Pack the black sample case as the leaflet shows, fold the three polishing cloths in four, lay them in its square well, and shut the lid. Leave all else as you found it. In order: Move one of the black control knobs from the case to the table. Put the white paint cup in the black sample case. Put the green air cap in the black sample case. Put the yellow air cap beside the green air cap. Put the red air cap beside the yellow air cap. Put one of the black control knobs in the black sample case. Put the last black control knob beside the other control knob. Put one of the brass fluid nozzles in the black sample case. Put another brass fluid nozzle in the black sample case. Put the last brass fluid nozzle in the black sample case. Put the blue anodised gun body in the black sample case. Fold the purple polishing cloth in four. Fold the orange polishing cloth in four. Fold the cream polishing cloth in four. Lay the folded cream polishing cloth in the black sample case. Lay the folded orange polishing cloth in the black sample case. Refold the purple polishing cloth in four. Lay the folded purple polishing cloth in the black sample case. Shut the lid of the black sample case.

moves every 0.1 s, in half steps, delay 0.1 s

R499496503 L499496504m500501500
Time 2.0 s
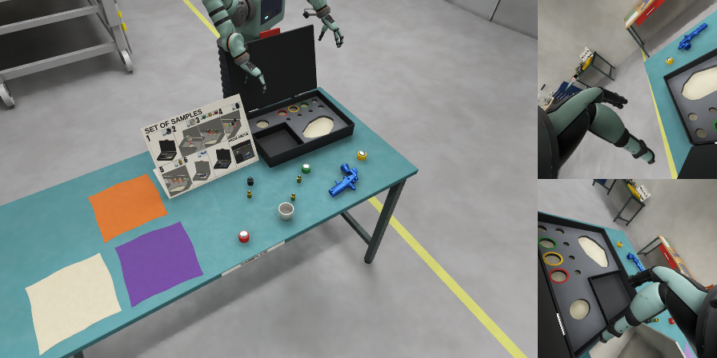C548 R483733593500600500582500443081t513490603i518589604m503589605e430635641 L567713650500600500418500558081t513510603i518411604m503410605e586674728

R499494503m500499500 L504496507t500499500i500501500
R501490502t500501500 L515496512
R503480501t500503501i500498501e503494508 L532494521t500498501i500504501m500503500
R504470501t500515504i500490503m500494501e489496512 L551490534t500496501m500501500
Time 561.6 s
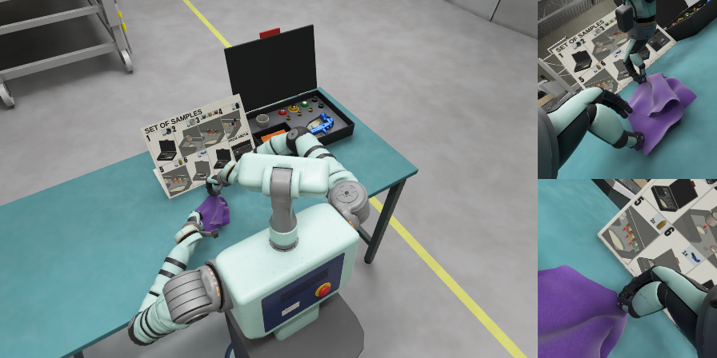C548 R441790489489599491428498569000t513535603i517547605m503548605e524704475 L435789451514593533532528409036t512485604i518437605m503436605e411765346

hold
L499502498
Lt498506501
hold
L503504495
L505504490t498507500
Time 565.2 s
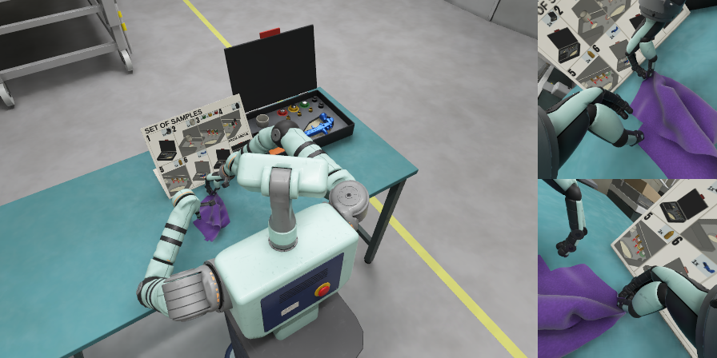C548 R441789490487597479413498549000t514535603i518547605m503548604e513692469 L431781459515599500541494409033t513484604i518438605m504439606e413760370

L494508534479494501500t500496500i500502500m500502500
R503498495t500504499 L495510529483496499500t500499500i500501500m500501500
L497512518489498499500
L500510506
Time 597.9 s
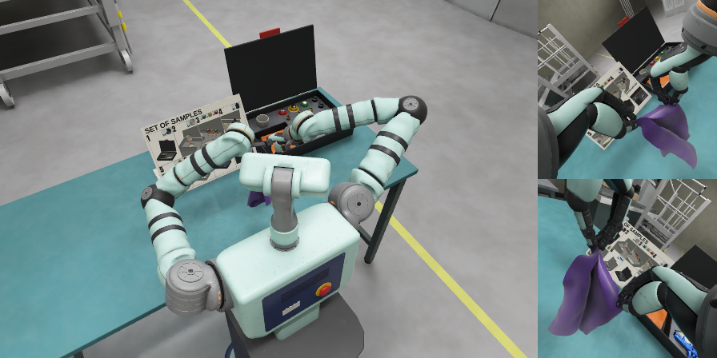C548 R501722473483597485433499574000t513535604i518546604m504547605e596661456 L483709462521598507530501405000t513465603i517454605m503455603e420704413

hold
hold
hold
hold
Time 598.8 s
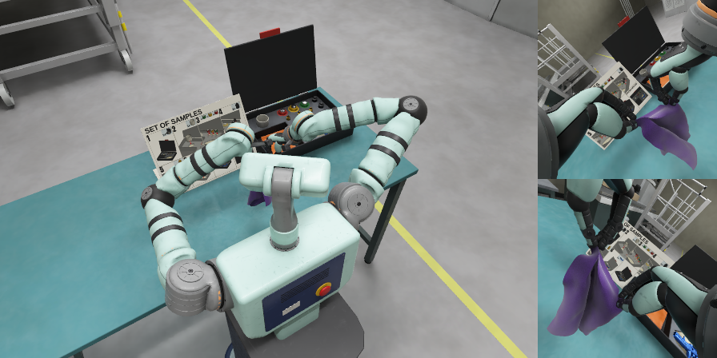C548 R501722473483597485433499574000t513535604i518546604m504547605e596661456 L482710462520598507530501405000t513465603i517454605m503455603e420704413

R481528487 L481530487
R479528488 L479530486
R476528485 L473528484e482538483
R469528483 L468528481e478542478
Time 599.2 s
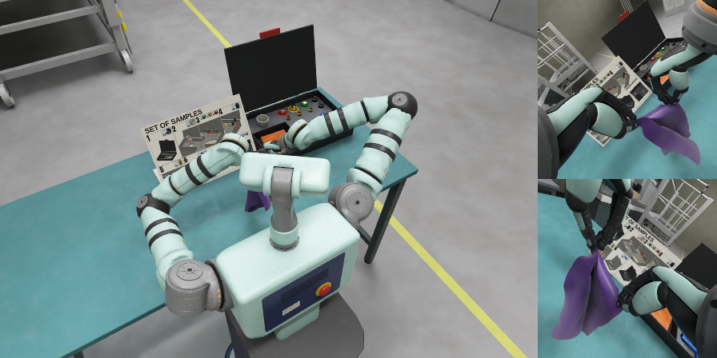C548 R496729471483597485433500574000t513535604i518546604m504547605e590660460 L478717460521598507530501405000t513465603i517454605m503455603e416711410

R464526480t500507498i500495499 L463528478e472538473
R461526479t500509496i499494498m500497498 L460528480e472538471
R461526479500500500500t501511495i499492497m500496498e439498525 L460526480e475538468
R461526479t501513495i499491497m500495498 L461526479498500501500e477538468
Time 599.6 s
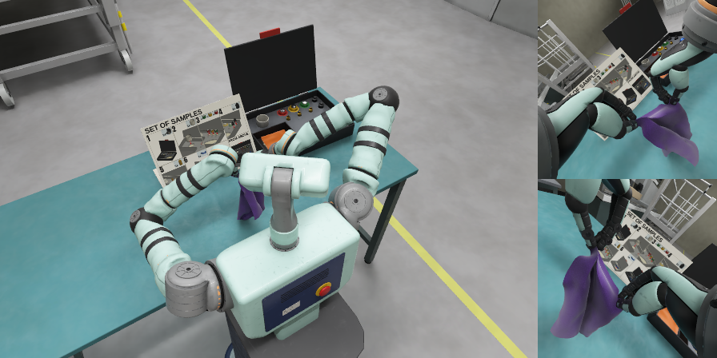C548 R489735468483597485433500574000t513534604i518546605m504546605e579660466 L471723456521598507530501405000t513465603i517454605m503455603e411720404

R461526479t501515494i500490496 L461528479
R461526479t502517493i500489496m500494498 L461528479
R462526481i499489495 L461526479
R462526481m501494497 L461528479
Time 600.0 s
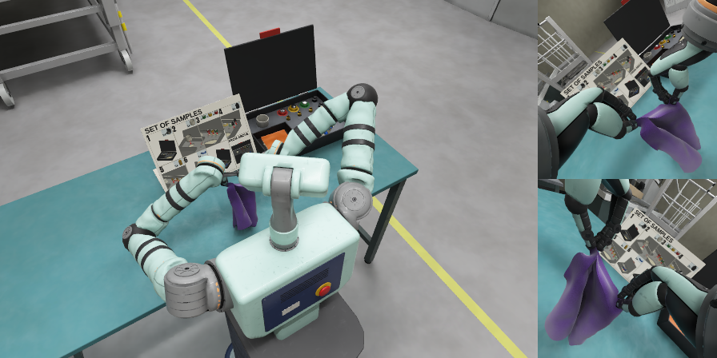C548 R480743463483597485433500574000t514534604i519545605m503546605e565661470 L461731452521598507530500405000t513465603i517453605m503456603e405728396

R462526481t501518492 L462528481e488544458
R463526478 L460526482e490544457
R464526480 L461528479
R464526480 L463528478
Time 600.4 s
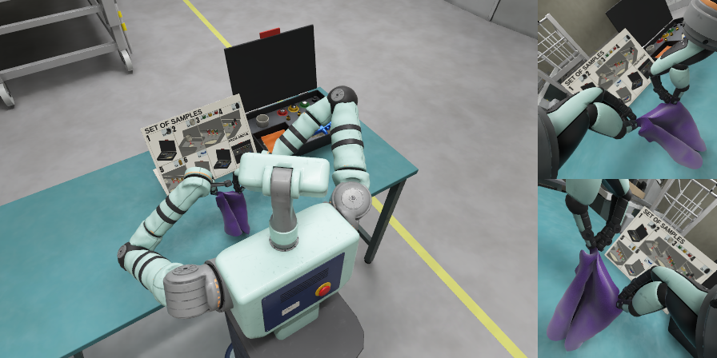C548 R472748460483597485433500574000t513534604i517545605m504546605e552665474 L453737448521598507530500405000t513465603i517454605m503455603e402737387

R462526481 L462526481
R462526481 L462528481
R464526480e447522499 L462528481e498536450
R464526480 L462526481
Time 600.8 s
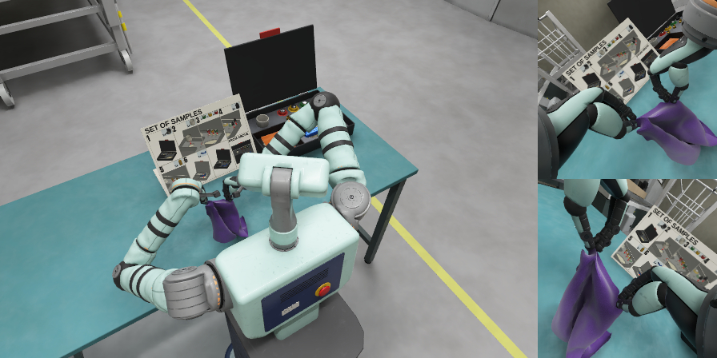C548 R462756455483597485433500574000t513534604i517545605m504546605e540671475 L444745444521598507530500405000t513465603i517454605m503456603e399744376

R462526481 L462528481
R463526483 L464528480
R465526482 L464528480
R464526480 L462528481
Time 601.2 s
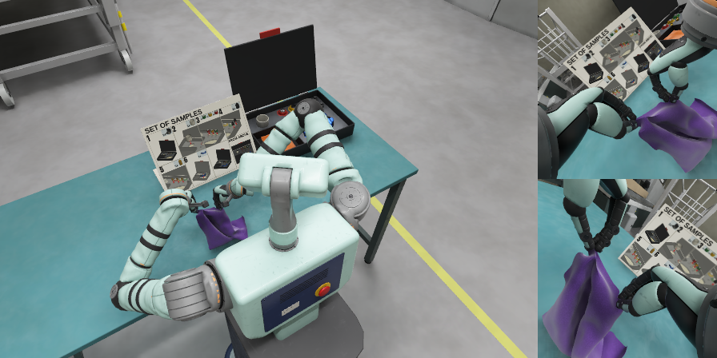C548 R454762452483597485433500574000t513534604i517545605m504546605e529676474 L436751440521598506530500404000t513465603i517454605m503456603e399750365

R464526480 L464528480e508524453
R465524482 L464528480
R465526482e460528486 L465526482
R464526480e458526482 L463526483
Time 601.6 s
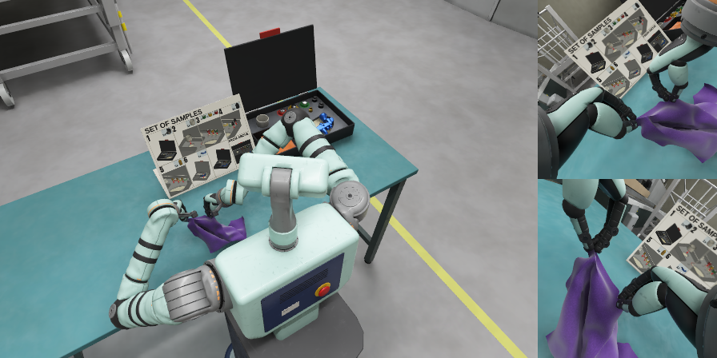C548 R446768448483597485433500574000t513534604i517545605m504546605e520683471 L427758436521598506530500404000t513465603i517454605m503456603e400755353

R464526480e460530482 L463528483
R465524482e465532482 L464528480
R465526482e467532482 L464528480
R465524482e465530478 L465526482
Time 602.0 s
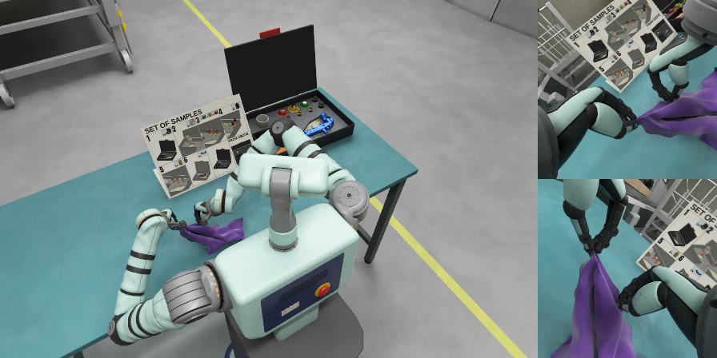C548 R436775443483597485433500574000t513534604i517545605m504546605e511689467 L417765431521598506530500405000t513465603i517454605m503456603e401757344

R470522485 L470524485
R477518487 L475518487
R484512490 L482512491
R490506495t501512495i500493497m500496498 L491508492
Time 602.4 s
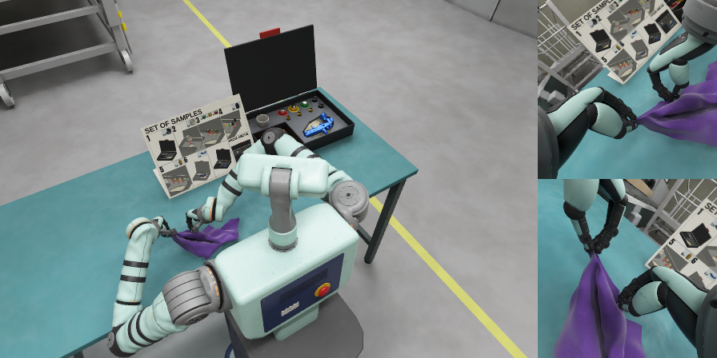C548 R429781440483597485433500574000t513534604i517545605m504546605e504695463 L410771428521598507530500405000t513465603i517454605m503456603e403758336

R497502497t500508498i500496499m500498499 L497502497
R501498497
hold
Rt500508497i500494498m500497499
hold
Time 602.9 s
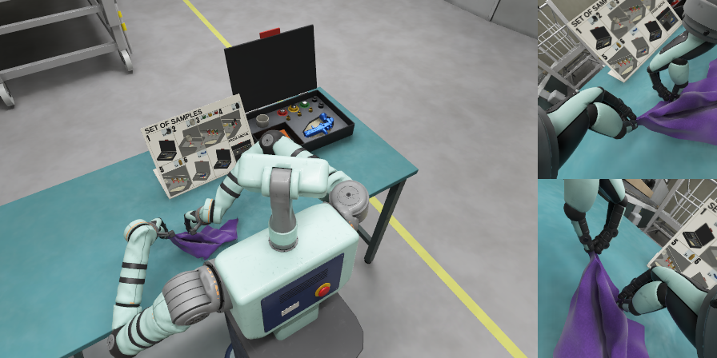C548 R428782439483597485433500574000t513534604i517546605m504546605e503697462 L409772428521598506530500405000t513465603i517454605m503456603e403759335

hold
R504496501 L504496501
R505496503 L506496500
L506496500
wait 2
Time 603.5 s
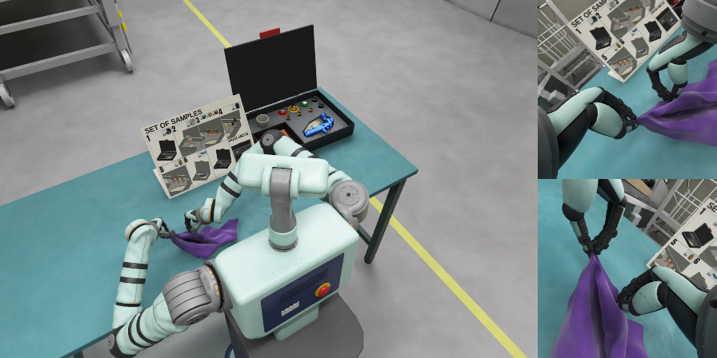C548 R428782440483597485433500574000t514534604i518545605m504546605e503697462 L410772428521598506530500405000t513465603i517454605m503456603e403759335

R504496499 L502496499
R504494501t500506498i499497499m500498499
R507494502t499498500i500504500m500504500
R509492503t499497500i500503500m500502500
R510488505501498497500t499491500i500509500m500508500
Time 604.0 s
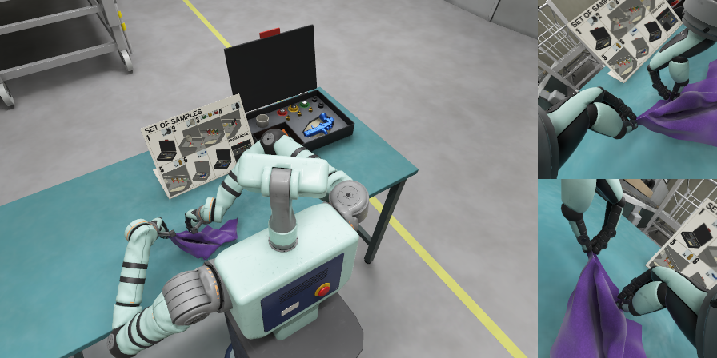C548 R429781440483597485433500574001t513533604i518546605m504548605e504696462 L410772428521598506530500405000t513465603i517454605m503456603e403759335

R513484508503496497500t500496500i500503500m500502500
R518484509505494496500t500493500i500506500m500506500
R518486509504494494500t500493500i500506500m500506500
R518492511504494494500
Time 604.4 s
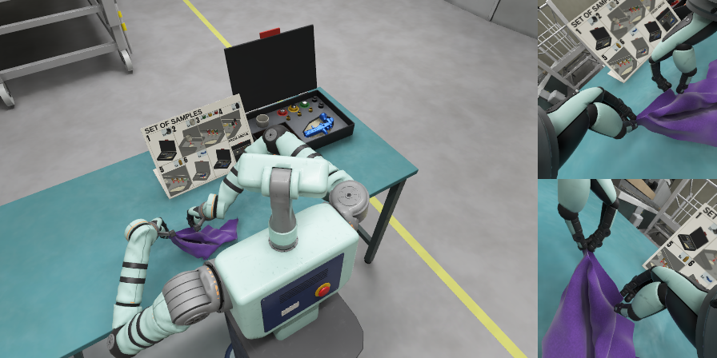C548 R432778442486598487430499572015t513526604i518553605m504553605e505693464 L410772428521598506530500405000t513465603i517454605m503456603e403759335

R522500510505494496500
R523506507505494496500e503492501
R523508507504494494500e503494501
R521508508504494494500
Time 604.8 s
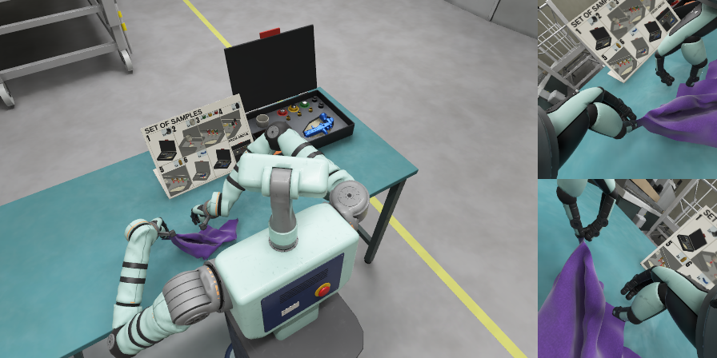C548 R436779444490599490427499568024t512521604i518557605m504557605e507690465 L410772428521598506530500405000t513465603i517454605m503456603e403759335

R522508510504494494500
R520506508505494496500
R516506505503496497500
R514504504503498497500
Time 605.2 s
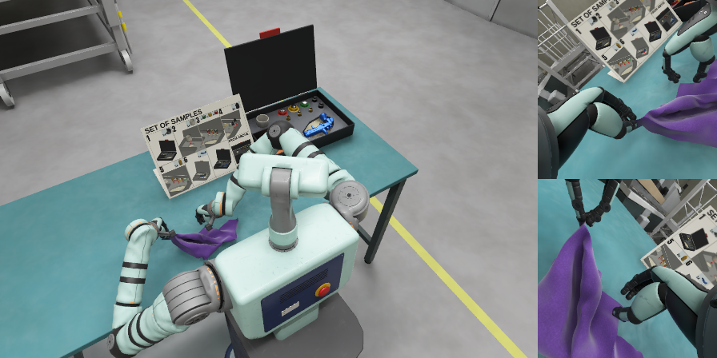C548 R440781446494600493424500565024t512521604i518557605m504557605e509691466 L410772428521598506530500405000t513465603i517454605m503456603e403759335

R509500503
R506498500502498499500
R504498499
hold
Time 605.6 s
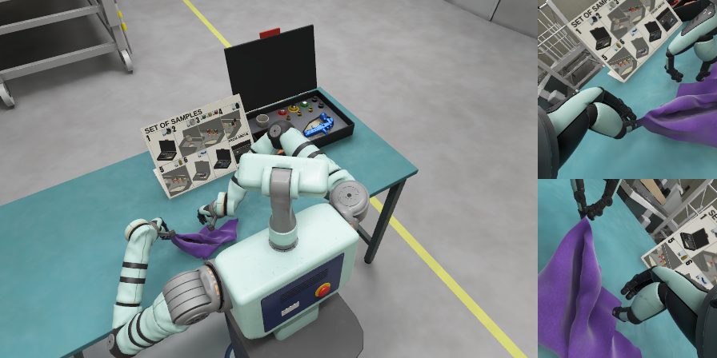C548 R442782447495600495423500564024t512521604i518557605m504557605e509691466 L410772428521598506530500405000t513465603i517454605m503456603e403759335

hold
R502506499
R502514499
R502518499498500501500
R502516499
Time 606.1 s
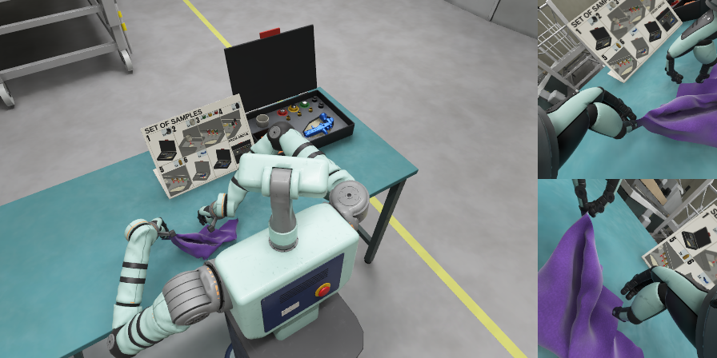C548 R441784447496600495423500564024t512521604i518557605m504557605e509692466 L410772428521598506530500405000t513465603i517454605m503456603e403759335

R502514499
R502512499
R502508499
hold
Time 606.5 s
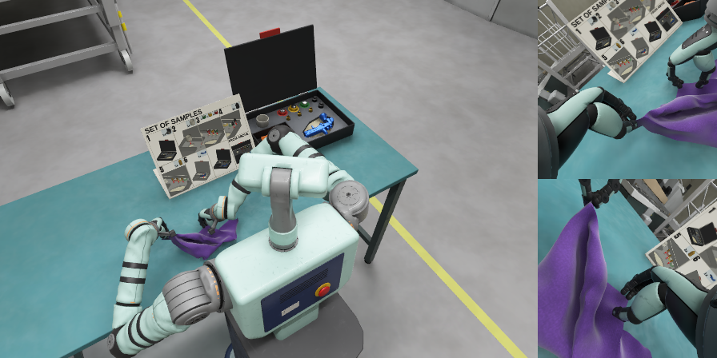C548 R441788447496600494423500564024t512521604i518557605m504557605e509696466 L410772428521598506530500405000t513465603i517453605m503456603e403759335

R503500501
hold
hold
hold
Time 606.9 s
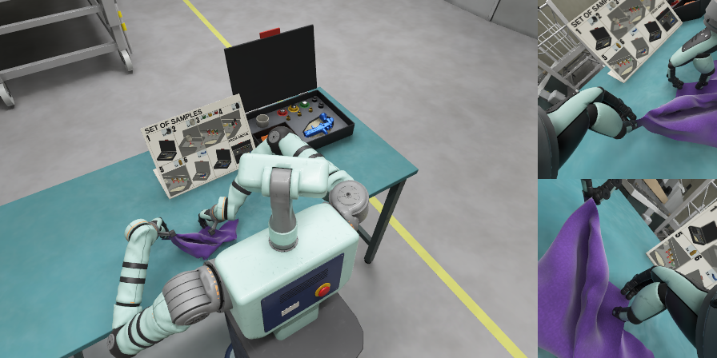C548 R441789447495600494423500564024t513521604i518557605m504557605e509697466 L410772428521598506530500405000t513465603i517453605m503456603e403759335

hold
R504498499
R504500499
R502500499
R502500499
hold
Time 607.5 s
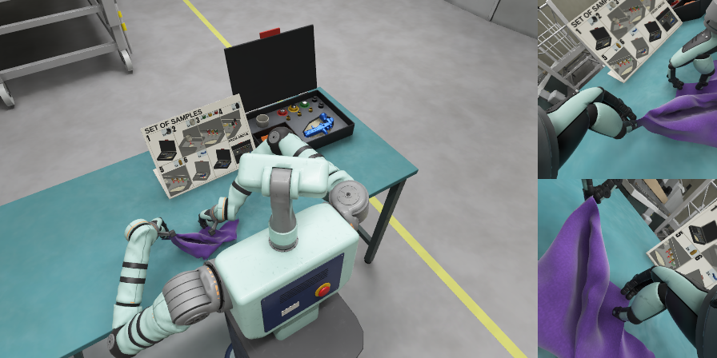C548 R441790447495600494423500564024t513521604i518557605m504557605e509697466 L410772428521598506530500405000t513465603i517453605m503456603e403759335

hold
R502498499
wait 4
R504500499
R503502497
R501502497
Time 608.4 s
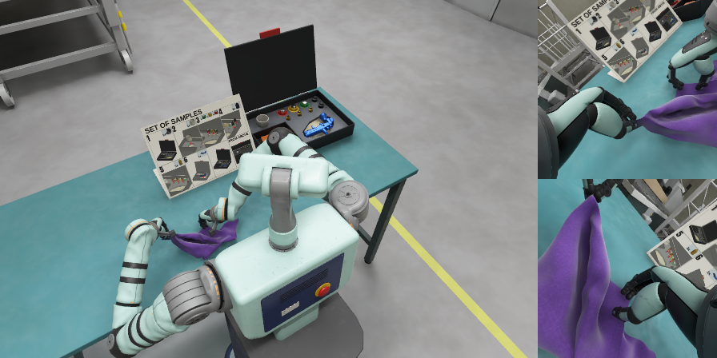C548 R441790447495600494423500564024t513521604i518557605m504557605e509698466 L410772428521598506530500405000t513465603i517454605m503456603e403759335

R502502499
hold
hold
R504502499t501507499i500496499m500499500
Rt501513497i500492498m500497499
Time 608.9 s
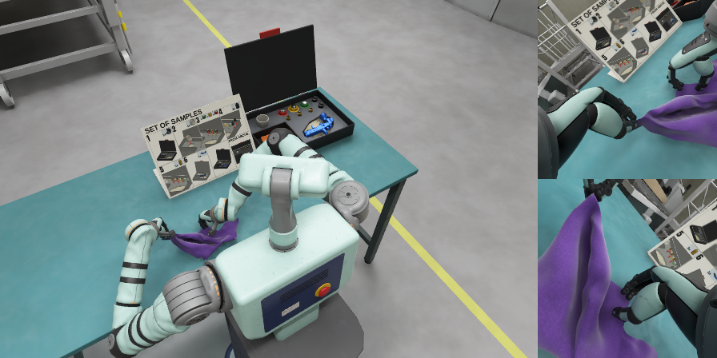C548 R441790447495600494423500564023t512521604i518557605m504557605e509698466 L410772428521598506530500405000t513465603i517454605m503456603e403759335

Rt502517495i500490497m500495498
R503502497t501514496i500492498m500495499
Rt501509497i500494499
R505500496m500497500
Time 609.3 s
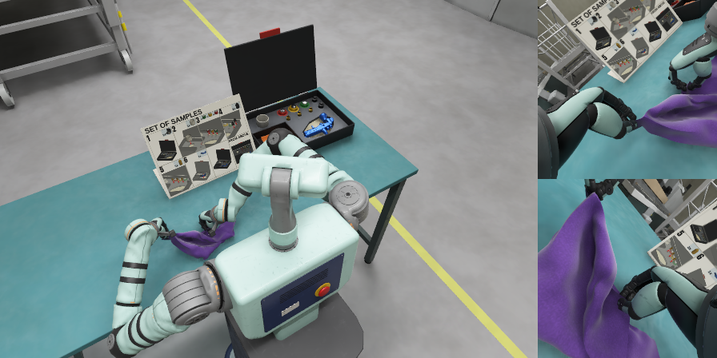C548 R441791447495600494423500564001t514536601i518548603m504551603e509699466 L410772428521598506530500405000t513465603i517454605m503456603e403759335

Rt500502500i499497500m500499501
R504502499t499499501i499499500
Rt499497501
Rt500497501i500500501m500501501
Rt500496502i500501501
R506502498t499493502i501503501m500502502
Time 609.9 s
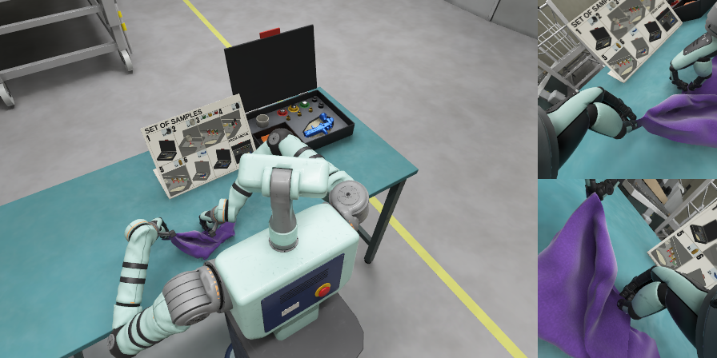C548 R441791447495600494423500564001t513534602i517548604m504549603e509699466 L410772428521598506530500405000t513465603i517453605m503456603e403759335

Rt500499501i500501500
R505504496t500505499i500497499m500500501
Rt501509497i500494498m500499500
Rt501509497i500494498m500498500
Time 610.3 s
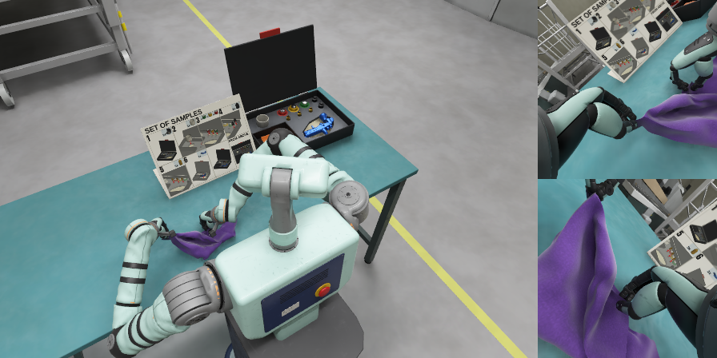C548 R442791447495600494423500564003t513533603i517548604m504550604e509699466 L410772428521598506530500405000t513465603i517453605m503456603e403759335

R504502499t501511495i500492497m500498499
Rt501512495m500498500
R505502496
R505502496i499492497
Ri499491497m500499500
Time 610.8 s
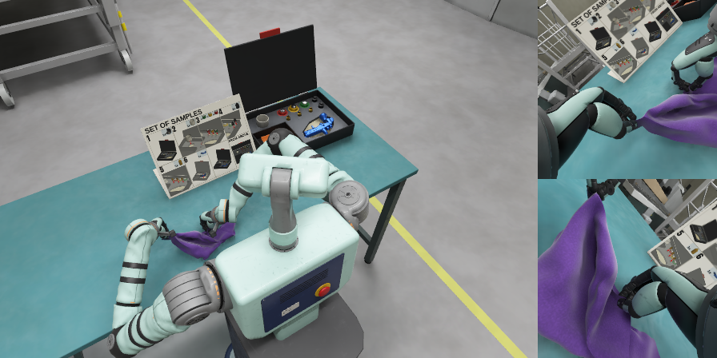C548 R442791446495600494423500564000t514536602i518547604m504547603e509699467 L410772428521598506530500405000t513465603i517453605m503456603e403759335

R505502496
Rt501512495m500499500
R504504499
Ri499491497m500498500
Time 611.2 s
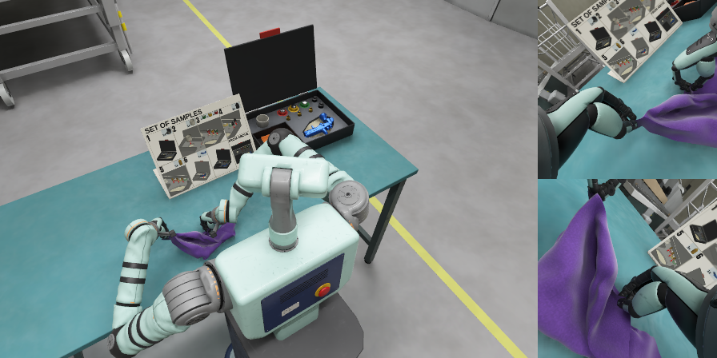C548 R442791446495600494423500564000t514536602i518547604m504546603e509699467 L410772428521598506530500405000t513465603i517453605m503456603e403759335

hold
Ri499490497
Rt501513495i499490496
R504502499m500498499
R506496498t501514494 L504494501
R506488498 L504490501
R504482501 L506490498
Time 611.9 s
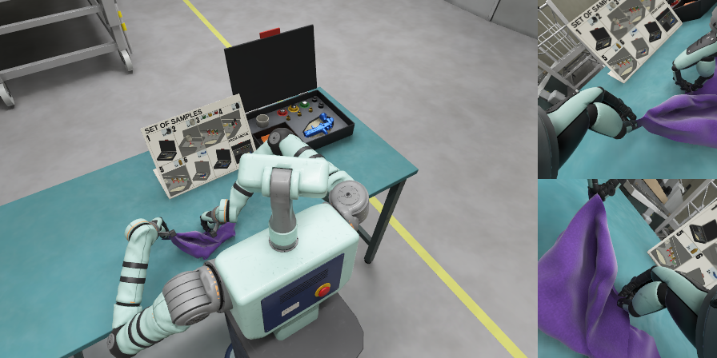C548 R443790446495600494423500564000t513536603i519546605m504545603e509699467 L410771428521598506530500405000t513465603i517453605m503456603e403759336

R504478501 L506490498
R504474501 L506488500
R506474500 L506486500
R509470503 L508484499
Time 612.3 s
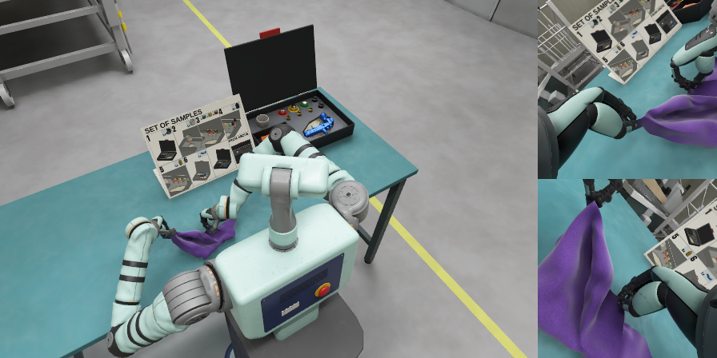C548 R443786446495600494423500564000t513536603i519546605m504545603e510695467 L410770428521598507530500405000t513465603i517454605m503456603e402758336

R512462504 L511482501
R516460503e509462501 L513480502
R516458505e511460501 L513478500
R516458505 L511476501
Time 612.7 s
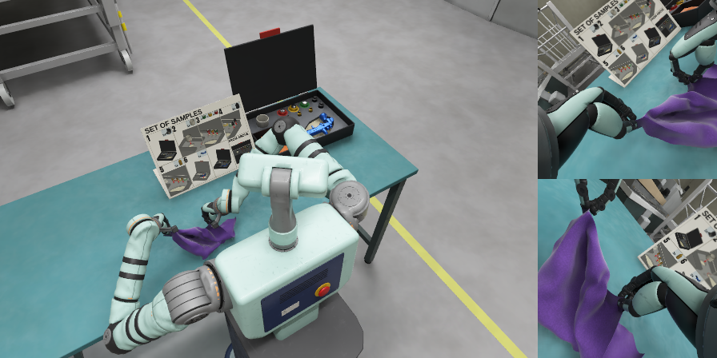C548 R445778447495600494423500564000t513536603i519546605m504545603e513688468 L413766429520598506530500405000t513465603i517454605m503456603e400756338

R516458505 L511476501
R516458505 L513476500
R516458505 L513478502
R515462506 L511480503e498498513
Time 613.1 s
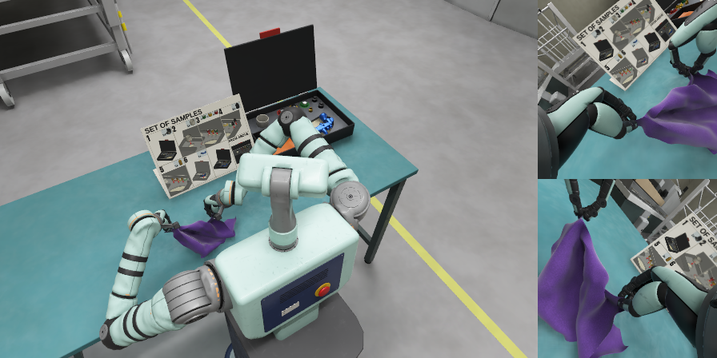C548 R449769449495600494423500564000t513536603i519546605m504545603e517680469 L414761429520598506530500405000t513465603i517454605m503456603e398754340

R512468504 L509482501
R509478501 L508486499
R507484502 L506490498
hold
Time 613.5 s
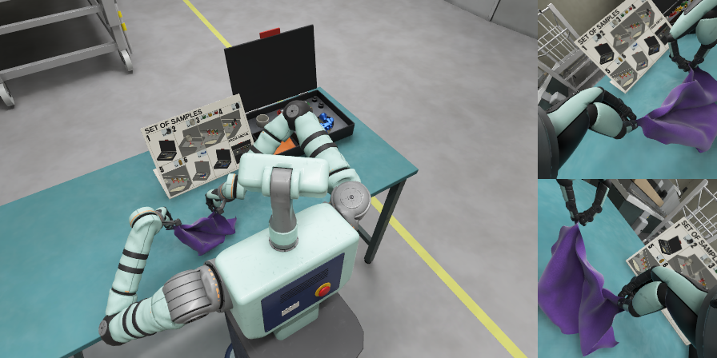C548 R450763450495600494423500564000t513537603i519546604m504545603e521675470 L416758429520598506530500405000t513465603i517454605m503456603e397753342

R504496499
hold
L504496499
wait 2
R499478503 L499482498500496500500
R496460508500498500500 L499466496501494502500
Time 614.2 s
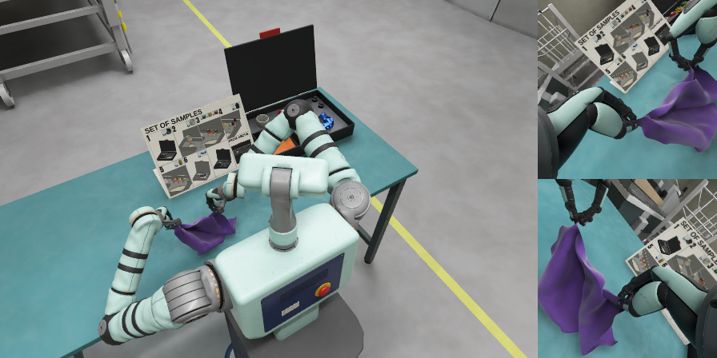C548 R451763450495600494423500564000t513537603i519546604m504545603e521674470 L416758429521598506530500405000t513465603i517454605m503456603e397753342

R494454508 L499462496501494502500
R494454508500498500500 L499462496499492503500
R494454508500498500500e509468489 L497460497499492503500
R496456508500498500500e508466487 L497462497498492501500
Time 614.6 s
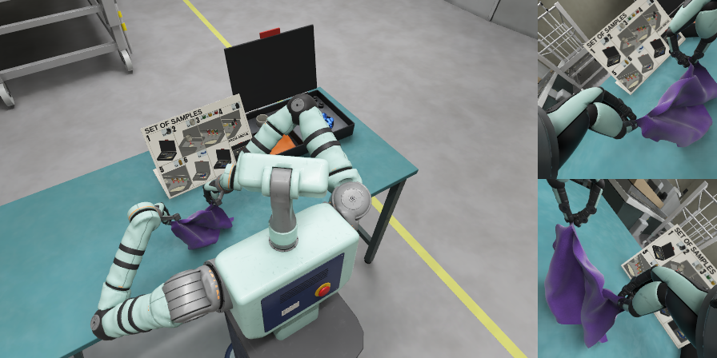C548 R449754452496600494422500563000t513537603i519546604m504545603e524667468 L415751428519598507535500406000t513465603i517454605m503456603e392747344

R496456508500498500500 L498462494500492500500
R494454508500498500500 L498460494501494502500
R496454508500498500500 L499460496499494503500e482468515
R497456509500498500500 L499462496499492503500e484468516
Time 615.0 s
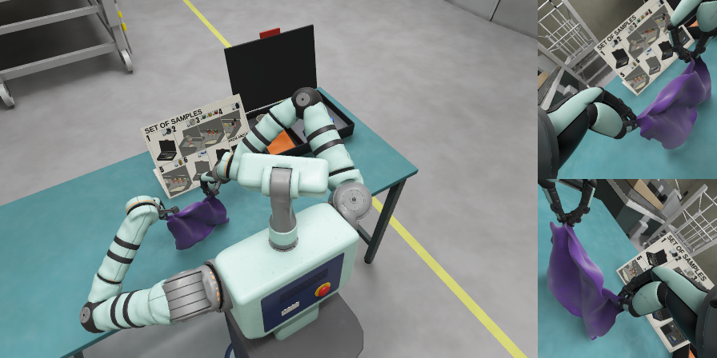C548 R447744454496600494421501562000t513537603i519546604m504545603e526660466 L414743428518598508540500408000t513465603i517454605m503456603e387739346

R493458511500498500500 L497464497499492503500
R491460511500496500500 L497466497498492501500
R487466513501492502500 L496470495500490500500
R484472514501490502500 L494474496501486502500
